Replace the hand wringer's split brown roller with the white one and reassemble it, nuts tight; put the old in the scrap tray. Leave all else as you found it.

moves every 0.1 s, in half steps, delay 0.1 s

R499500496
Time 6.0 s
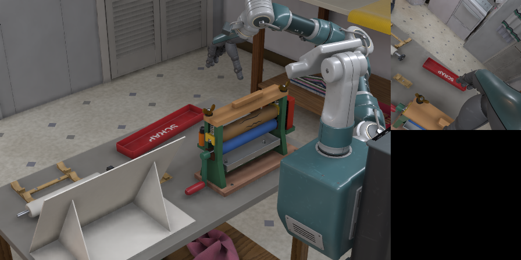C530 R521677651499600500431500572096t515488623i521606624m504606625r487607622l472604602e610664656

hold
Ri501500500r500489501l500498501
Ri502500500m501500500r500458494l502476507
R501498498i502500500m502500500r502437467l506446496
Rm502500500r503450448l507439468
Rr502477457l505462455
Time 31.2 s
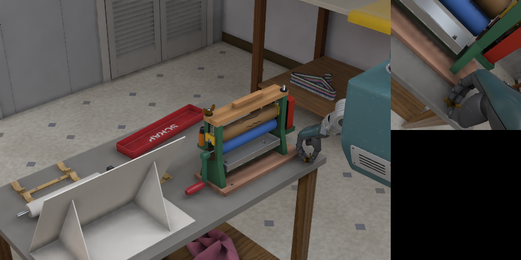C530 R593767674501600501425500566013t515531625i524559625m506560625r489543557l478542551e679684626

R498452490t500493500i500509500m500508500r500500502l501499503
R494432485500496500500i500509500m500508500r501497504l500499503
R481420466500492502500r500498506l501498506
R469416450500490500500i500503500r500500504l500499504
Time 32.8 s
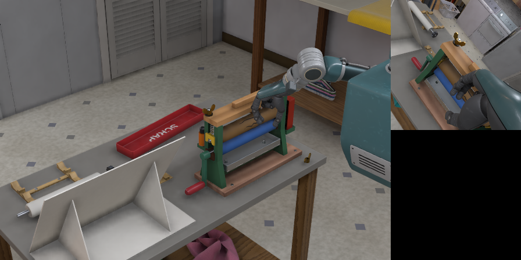C530 R551713642500600502411500545030t515524625i524569625m506569625r490540566l479540559e656685637

R404442487498488500500
R402444494500488500500
R400450505500488500500
R400454511500490500500
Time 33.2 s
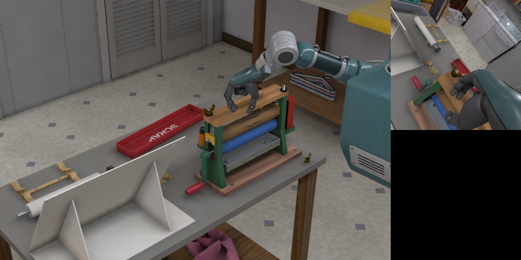C530 R532702640501600501407500537030t515524625i524569625m506569625r490540566l479540559e633684640

R407466517500490500500
R421478520500492502500
R447496518502494501500
R470506512502496501500
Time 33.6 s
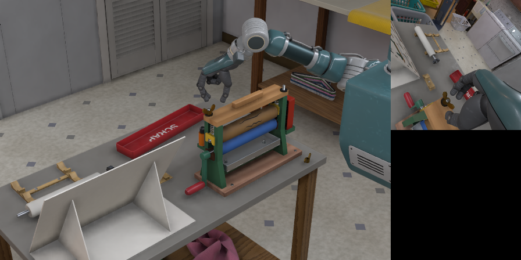C530 R514696645501600500405501531030t515524625i524569625m506569625r490540566l479540559e614679640

R488506503
hold
R499498496
hold
hold
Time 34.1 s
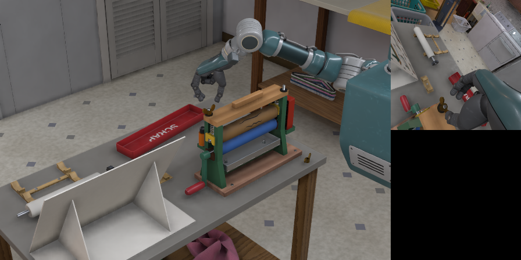C530 R511697646501600501405500530030t515524625i524569625m506569625r490540566l479540559e611679640

R495508495t500495500i500506500m500506500
R488520495t500493500i500507500m500507500
R489538497
R495546503
R497536513
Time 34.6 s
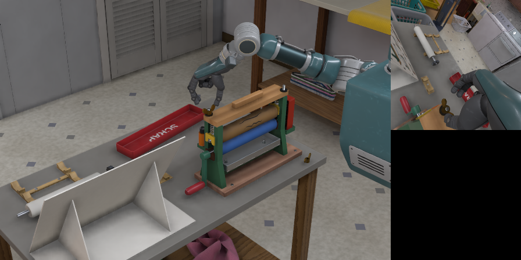C530 R509702646501600501405500530042t515518625i524576625m506576625r490540566l479540559e611681638

R497516521500500500500
R489502523
R481500521
R474498519
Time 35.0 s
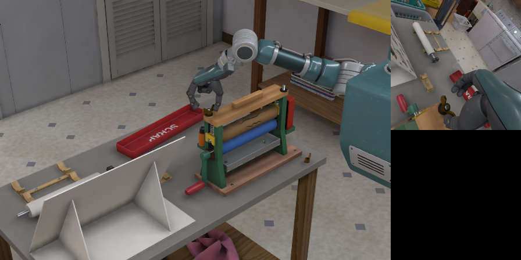C530 R509706650501600501405501530044t515517625i524576625m506576625r490540566l479540559e610681638

R471498518
R476498510t499504499
R480498501t499505499
R484498494t500506499
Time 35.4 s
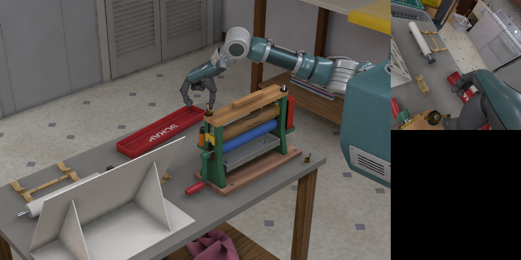C530 R504706653501600501405501530047t515514625i524576625m506576625r490540566l479540559e605679637

R489498490
R493498489t501505500
hold
Rt502504500
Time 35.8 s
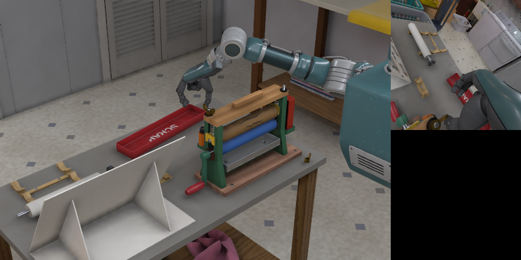C530 R501706653501600501405500530044t513517624i524576625m506576625r490540566l479540559e603679636

hold
Rt503503500
Rt503502500
R494500491
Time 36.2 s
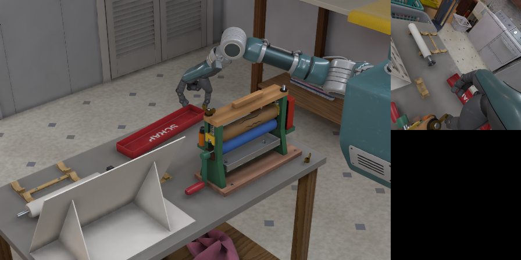C530 R501706653501600501405500530042t514519624i524576625m506576625r490540566l479540559e603679636

R483500482
R480500468t503501500
R486500454500500498500
R506498449
